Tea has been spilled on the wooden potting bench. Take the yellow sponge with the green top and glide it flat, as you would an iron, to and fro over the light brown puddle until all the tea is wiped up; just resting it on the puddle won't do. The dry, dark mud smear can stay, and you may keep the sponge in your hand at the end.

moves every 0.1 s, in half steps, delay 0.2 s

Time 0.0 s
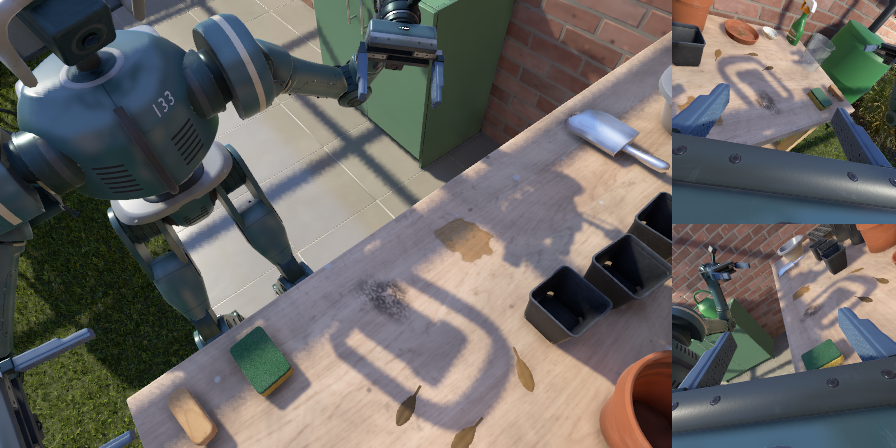C557 R425606271583515554548532418110e343651280 L511608376494530405402478499110e490658451

hold
Le503506489
Le509512472
Le512516458
Le514516452
Le514514450
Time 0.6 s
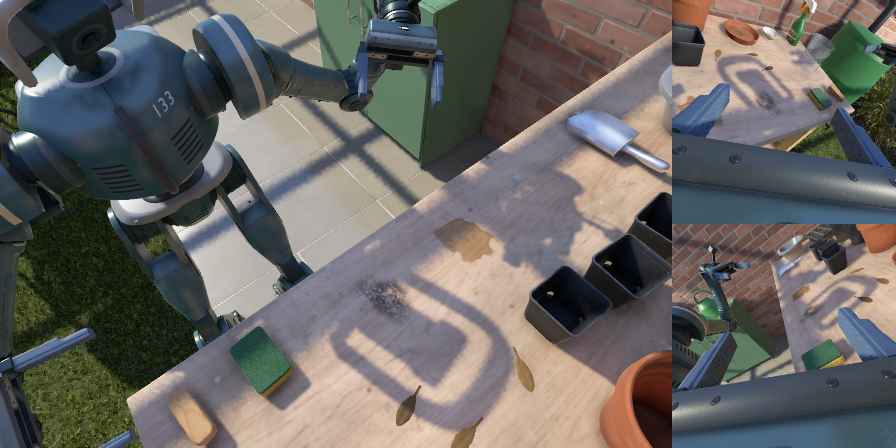C557 R425606271583515554548532418110e343651280 L511608376494530405402478499110e492660446

L500500493e514508457
L504502475504496500500e514500476
L509504453506494499500
L511506428509490499500
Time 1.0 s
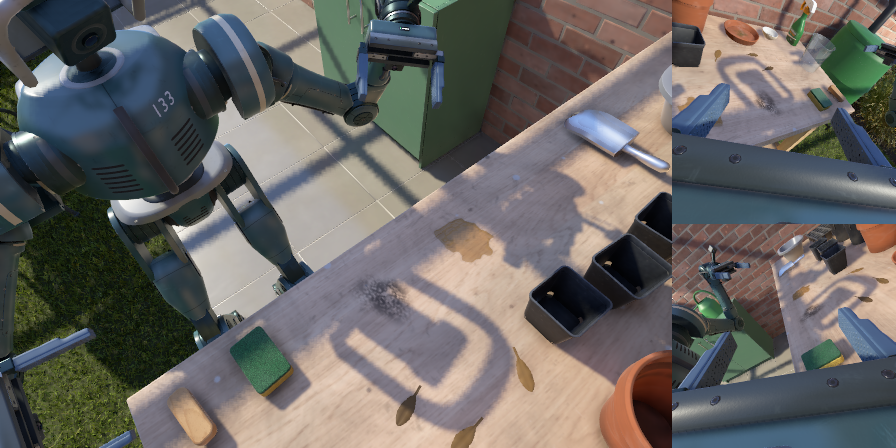C557 R425606271583515554548532418110e343651280 L512608374495531405403478498110e495662438

L511510408512486500500
L504514396513484499500
L493516393515484498500
L480518396512484497500
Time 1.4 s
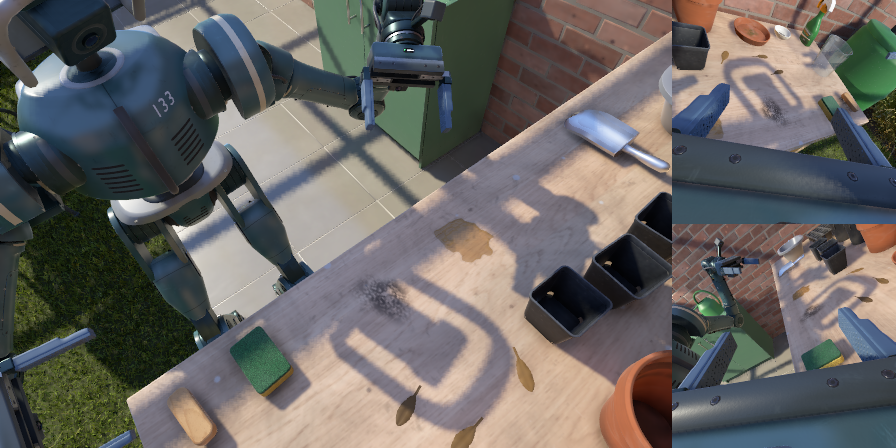C557 R425606271583515554548532418110e343651280 L513610353504540408403479487110e500655439

L470518402512484497500e547426486
L460520412511484498500e545432469
L454522422511484498500e539450440
L442526425512486500500
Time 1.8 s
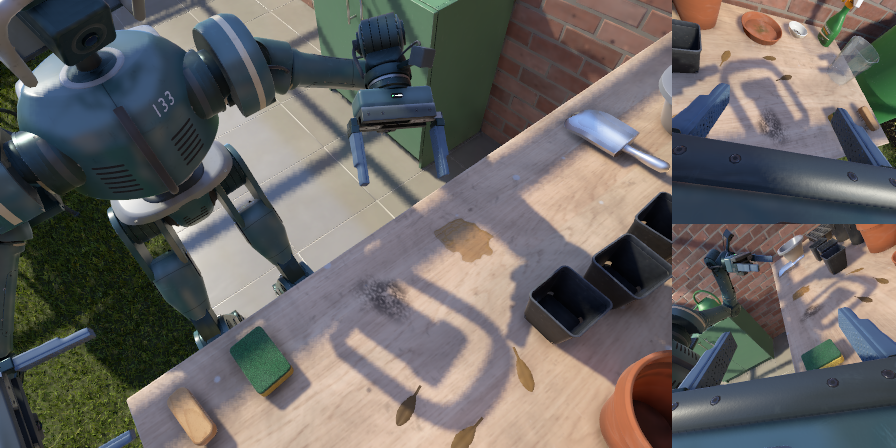C557 R425606271583515554548532418110e343651280 L508614336513547413405481476110e510640436

L430528425513486499500
L418528428513484499500
L412530433515484498500
L407532441515484498500e483482357
